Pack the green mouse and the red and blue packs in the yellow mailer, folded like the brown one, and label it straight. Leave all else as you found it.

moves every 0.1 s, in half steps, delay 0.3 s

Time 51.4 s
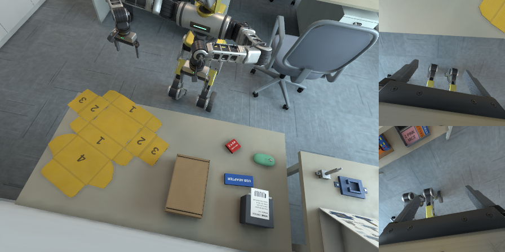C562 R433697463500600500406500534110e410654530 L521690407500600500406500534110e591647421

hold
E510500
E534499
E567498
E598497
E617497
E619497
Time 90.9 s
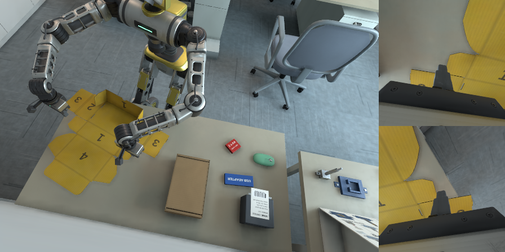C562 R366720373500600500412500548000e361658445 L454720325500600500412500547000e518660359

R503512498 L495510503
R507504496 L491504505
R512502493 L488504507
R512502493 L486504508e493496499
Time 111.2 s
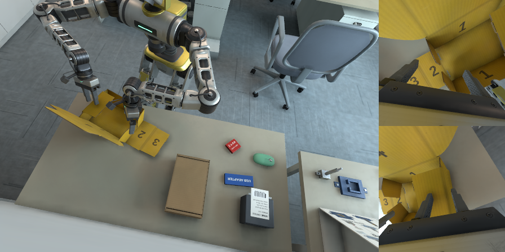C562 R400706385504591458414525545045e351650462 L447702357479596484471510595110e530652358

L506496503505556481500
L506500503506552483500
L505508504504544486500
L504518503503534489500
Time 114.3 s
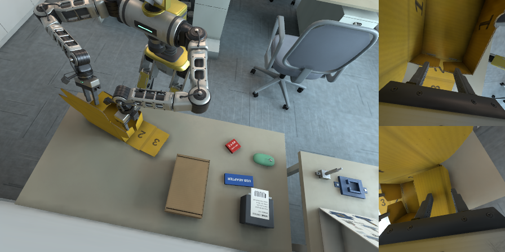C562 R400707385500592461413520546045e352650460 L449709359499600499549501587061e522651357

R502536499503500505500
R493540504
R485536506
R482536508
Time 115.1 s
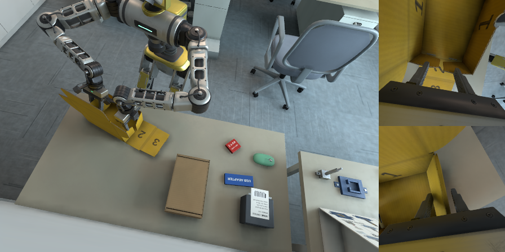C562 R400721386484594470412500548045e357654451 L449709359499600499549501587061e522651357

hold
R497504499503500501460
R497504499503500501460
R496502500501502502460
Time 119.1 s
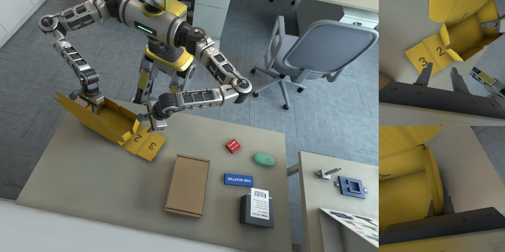C562 R394726381484594470412500548009e357656450 L471692348457590505468479592045e561648370

R490502483 L522510442527462519500
R490500483 L523510442529462518500
R491500484 L523508442530460520500
R489500483 L522508442528460521500
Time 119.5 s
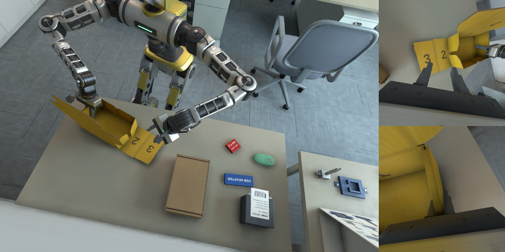C562 R392726377483594470412500548009e358655448 L477693336441580507447455572045e567649375

R490500485 L522508444527462519500
R495500491 L513506465516476512500
L503502489
L500500500500500500500
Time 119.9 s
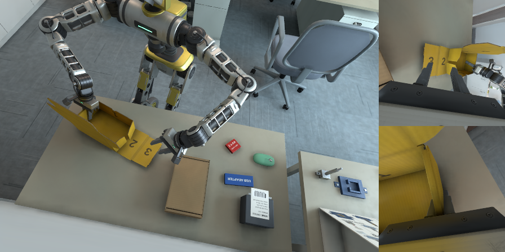C562 R390726373483594470412500548009e359656447 L482695323428569504438433542045e568651376

hold
hold
R500500500496500493500
R498500501492500486500 L499500503
R498500501490500483500
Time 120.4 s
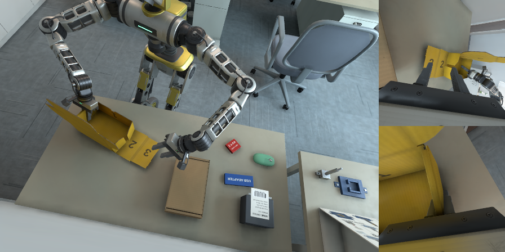C562 R390726372483594470412500548009e359656447 L483695320425566502438429534045e568652376

R498500501489500481500
R497500499489500481500 L501502502
R498500501490500483500
R498500501490500483500 L499500503
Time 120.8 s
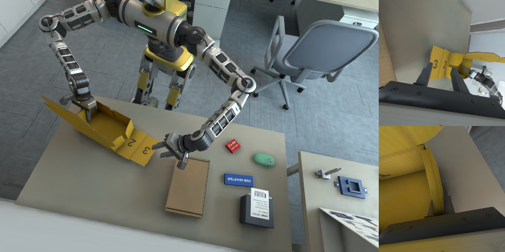C562 R389726373491594466413509548009e357657451 L483695320425566502438429534045e568652376

R498498501490500483500 L496502505
R498500501490500483500e490500526 L478520514
R500500500490500483500 L458538523
R498498501494500490500 L448538529
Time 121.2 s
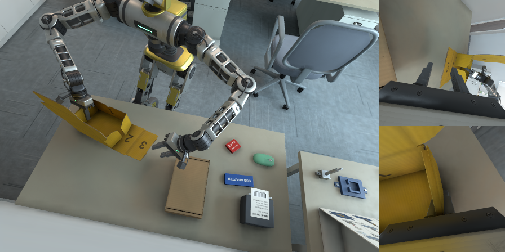C562 R389726373504591459415525547009e354659457 L483695321425566502438429534045e568652376

L446530530
L446522530e481506486
L448518529e481502486
R502502499505500509500 L463514520
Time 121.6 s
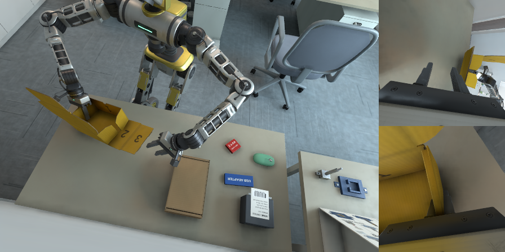C562 R389726373514588454419536545009e353659462 L477700324425566502438429534045e566654375

R502500499510500517500 L483516510
R503498496510500522500 L491518505
R503500498511500524500 L491516505
R502500499513500523500 L491516505
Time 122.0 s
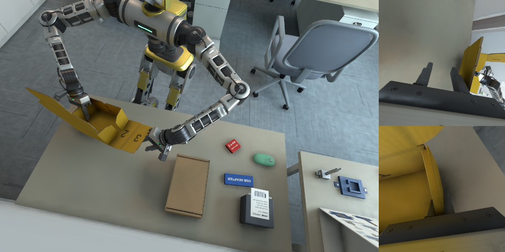C562 R389726373512589455418534546009e353659461 L465705331425566502438429534045e562655372

R500500500513500523500 L491514505
R500502500513500523500 L490514506
R502502499513500523500 L488512507
R502500499509500516500 L479498512
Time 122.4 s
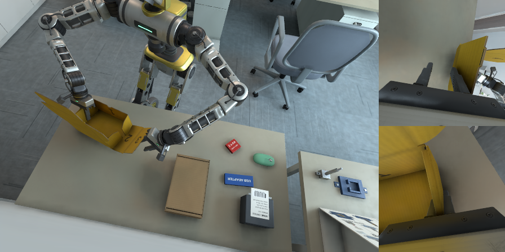C562 R389725372497593463414516548009e356657454 L463709332425566502438429534045e561657372

L467482518
L460476522
L460480522
L458484523
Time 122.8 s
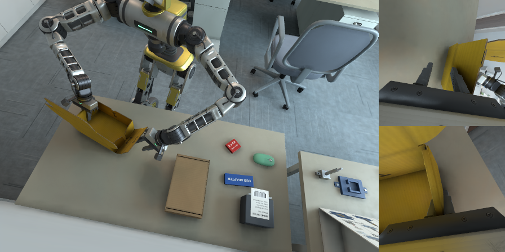C562 R390726372484594470412501548009e359656447 L460711334425566502438429534045e560658371

L456488524
L455496525
L455502525e470494483
L456504524e468496484
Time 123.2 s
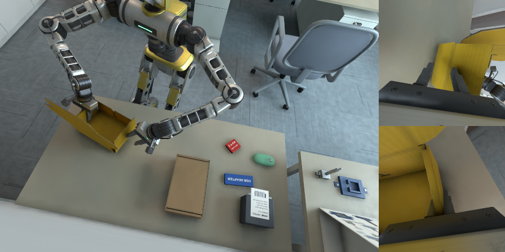C562 R390726372484594470412500548009e359656447 L452707338425566502438429534045e556657368

L456504524499500498500
L466506521493500488500
L482510512486502476500
L492510507485502469500
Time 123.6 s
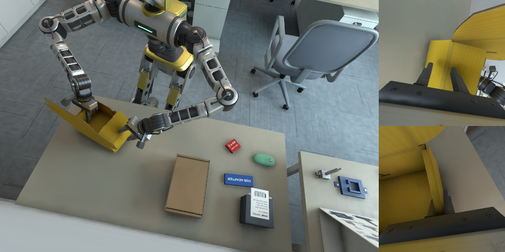C562 R389726373484594470413501548009e359656447 L441707343425567502438430534044e550657365

L497510504484500468500
L499510503482500467500
L498510501482500467500
L498512501484500468500
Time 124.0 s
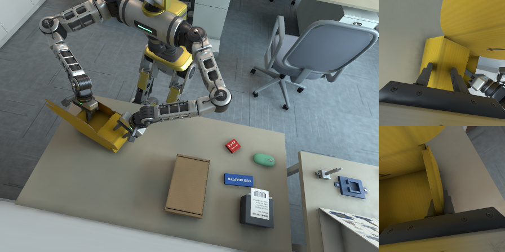C562 R389726373483594471412499548009e359656447 L437708346436577496429442540045e542654361

R501498497 L498512501484500468500e446478489
L500512500483500469500e442474491
L500512500482500469500e442480494
Re501498497 L502514499485500469500
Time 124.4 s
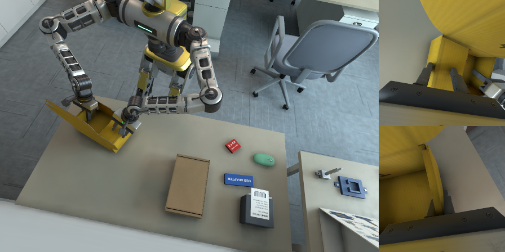C562 R389726373483594471412499548009e359656446 L436709347456588485418466546045e532650358

L502516499487500473500
L502524499491500484500
L503538501
L510544497
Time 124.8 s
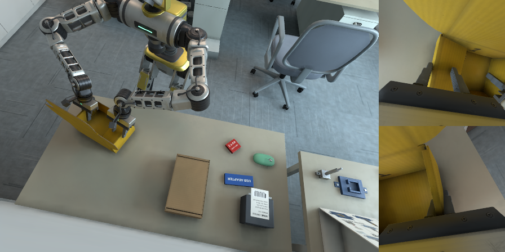C562 R389726373484594471412500548009e359656446 L436711347474593475413489548045e519645357

L517540493
L519538489
L517534490
L512522493
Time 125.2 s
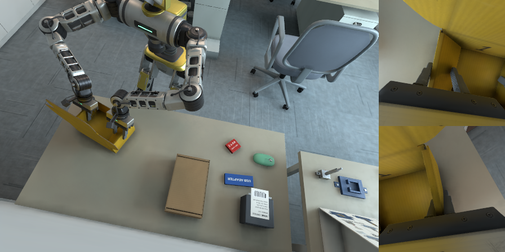C562 R390726372484594471412500548009e359655446 L436717347483594470413500548045e515647357

hold
hold
L503502498499498498460
L503502498499498498460
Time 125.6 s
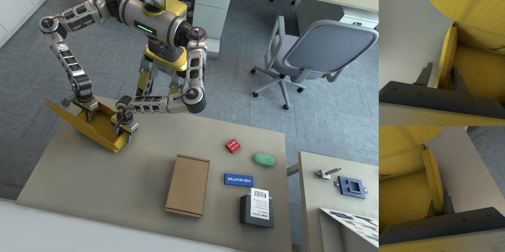C562 R390726372484594471412500548009e359655446 L439723345483594470413499549045e517650357

L503502498499500498460
L508504493499500498490
L503506498500500496491
L500504500498500497484
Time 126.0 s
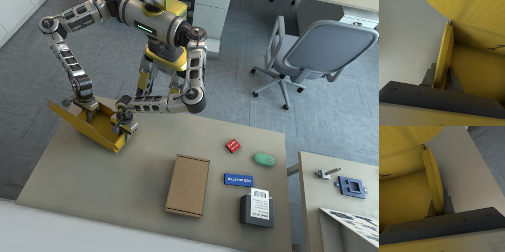C562 R390726372484594471412500548009e360655446 L439723345482594470412499548026e517650357

hold
hold
hold
hold
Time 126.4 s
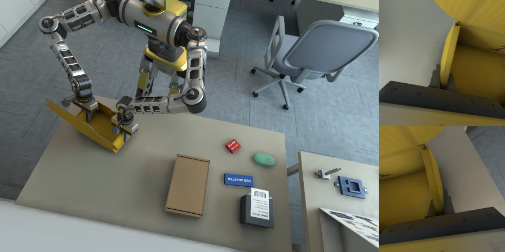C562 R389726373483594471412499548009e359655446 L440724345483594470412499548009e518650357

hold
L500500500500500500508
L500502500
L500510500
L500520500
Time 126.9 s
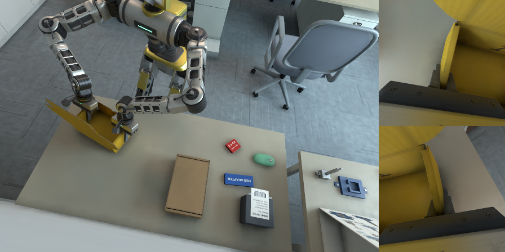C562 R389726372483594471412500548009e359655446 L440724345483594470412500548009e518650357

R502500499498500501500 L500528500
L500536500
R501500497 L500538500500498500508
L501542502
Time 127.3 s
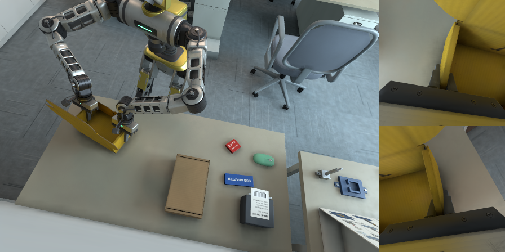C562 R389726373483594471412500548009e359655446 L440725345483594470413500549010e518651357

L501542502
L502540499
hold
hold
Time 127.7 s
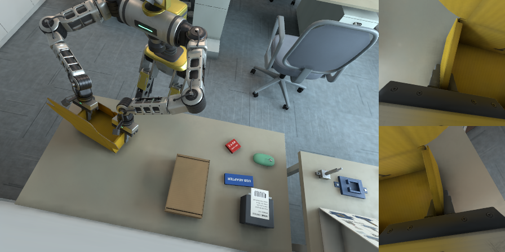C562 R390726373483594471413499549009e360655446 L440726345483594470412500548010e517652357

hold
R501500497498500501526 L500530500498500501525
L500520500
L499510498
L499502498
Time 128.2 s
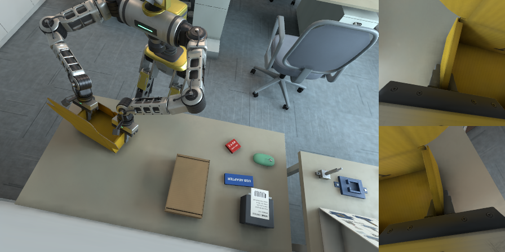C562 R389726373483594471413499549009e360655446 L440726345483594471412500548010e517652357

L499500498
hold
hold
hold
